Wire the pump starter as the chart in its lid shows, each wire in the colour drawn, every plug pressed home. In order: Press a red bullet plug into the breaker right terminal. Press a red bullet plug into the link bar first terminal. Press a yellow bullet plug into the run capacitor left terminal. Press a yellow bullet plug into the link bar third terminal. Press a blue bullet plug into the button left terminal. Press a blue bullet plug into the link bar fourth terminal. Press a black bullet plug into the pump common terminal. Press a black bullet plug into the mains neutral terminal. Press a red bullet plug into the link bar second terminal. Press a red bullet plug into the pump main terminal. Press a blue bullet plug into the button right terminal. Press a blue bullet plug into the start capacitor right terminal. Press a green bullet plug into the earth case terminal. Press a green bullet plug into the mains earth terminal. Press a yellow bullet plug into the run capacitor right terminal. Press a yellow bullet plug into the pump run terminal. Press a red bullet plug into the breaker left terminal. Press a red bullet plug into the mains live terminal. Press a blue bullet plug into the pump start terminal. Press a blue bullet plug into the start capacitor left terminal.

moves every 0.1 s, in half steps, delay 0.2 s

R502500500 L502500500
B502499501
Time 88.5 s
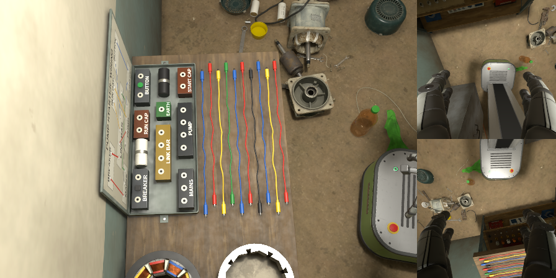C570 R641761396500600500482500402126t518426647i518574647m482574647r482426647e713726391 L626774314500600500517500598126t518574647i518426647m482426647r482574647e697733292

B508498502
B517496505
L496500502 B526494508
B534492510
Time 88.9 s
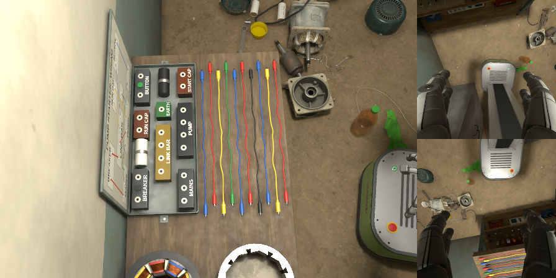C570 R639761396499600500483500401126t518426647i518574647m482574647r482426647e710726392 L625774314500600500517500599126t518574647i518426647m482426647r482574647e694733293

B541491512
B547489514
B552488516
B556487518
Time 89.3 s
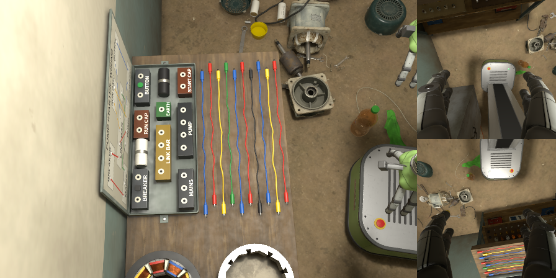C570 R618761401500600500487500401126t518426647i518574647m482574647r482426647e692726398 L606774319500600500513500599126t518574647i518426647m482426647r482574647e680733299

B560487519
B562486519
B563486519
B563485519
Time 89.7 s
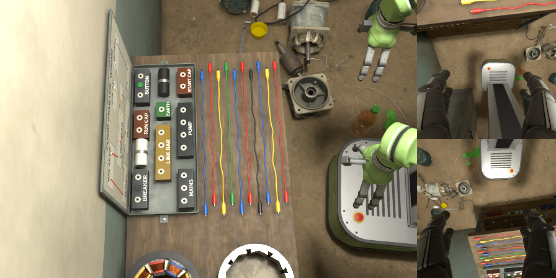C570 R594761404500600500492500400126t518426647i518574647m482574647r482426647e666726406 L587774322500600500508500600126t518574647i518426647m482426647r482574647e659733307

B562486519
B559487518
B555488517
B551488515
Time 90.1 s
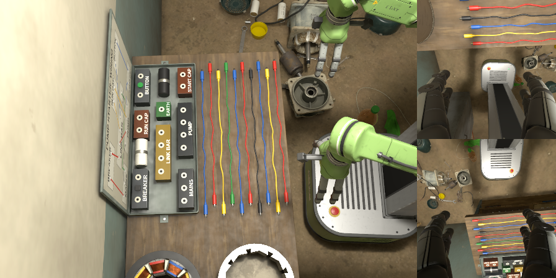C570 R562761408500600500498500400126t518426647i518574647m482574647r482426647e637726413 L560774325500600500502500600126t518574647i518426647m482426647r482574647e636733313

B544489513
B538491512
B530493510
B522495507
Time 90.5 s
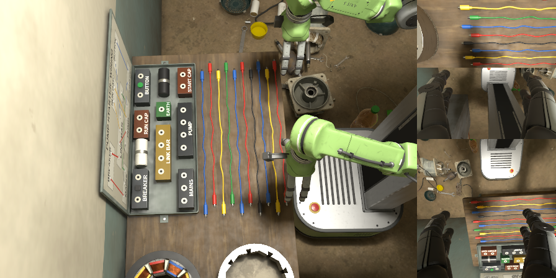C570 R544761409500600500501500400126t518426647i518574647m482574647r482426647e616726418 L545774326500600500498500600126t518574647i518426647m482426647r482574647e619733318

B514496504
R507496497
hold
hold
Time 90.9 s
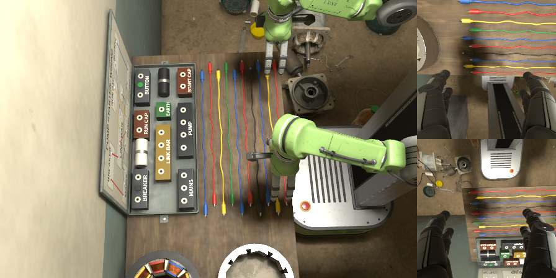C570 R537761409500600500503500400126t518426647i518574647m482574647r482426647e609726419 L539774326500600500497500600126t518574647i518426647m482426647r482574647e613733319

hold
hold
hold
hold
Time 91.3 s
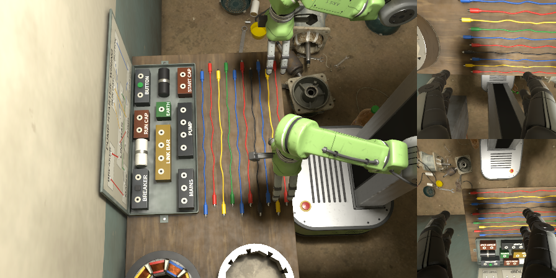C570 R538761409500600500503500400126t518426647i518574647m482574647r482426647e609726419 L540774326500600500497500600126t518574647i518426647m482426647r482574647e613733319

hold
hold
hold
R502504500 L502504500
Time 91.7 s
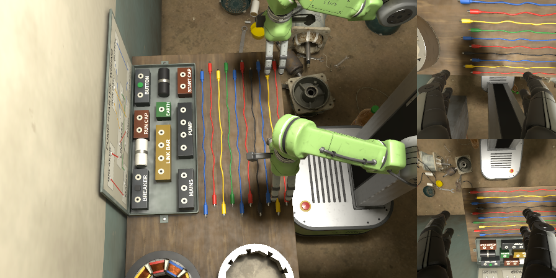C570 R538761409500600500503500400126t518426647i518574647m482574647r482426647e609726419 L539774326500600500497500600126t518574647i518426647m482426647r482574647e613733319

R502518500e500518500 L502518500e500518500
R500534500e500534500 L500532500e500534500
R500542500e500542500 L500542500e500542500
R500538500e500540500 L500540500e500540500
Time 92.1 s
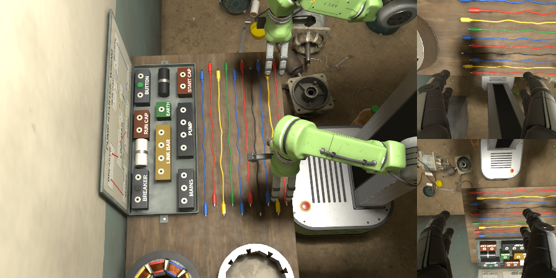C570 R538765409500600500503500400126t518426647i518574647m482574647r482426647e609730419 L540778326500600500497500600126t518574647i518426647m482426647r482574647e613736319

R502526500e500528500 L502528500e500530500
hold
hold
hold
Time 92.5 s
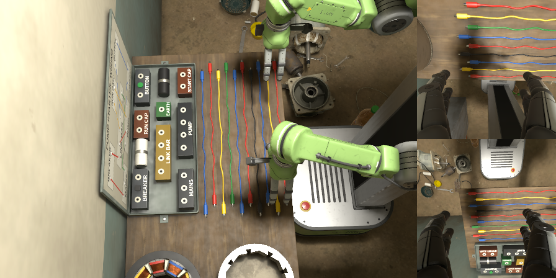C570 R538771409500600500503500400126t518426647i518574647m482574647r482426647e609736419 L540784326500600500497500600126t518574647i518426647m482426647r482574647e613742319

hold
R500504500500490500500t500501500i500499500m500499500r500501500 L503498497498488500500t500499500i500501500m500501500r500499500
R500506502500480500500t500507500i500494500m500494500r500506500 L504496493498476502500t500493500i500507500m500507500r500493500
R499506504500474500500t500512500i500488500m500488500r500512500 L506496491498472502500t500488500i500512500m500512500r500488500
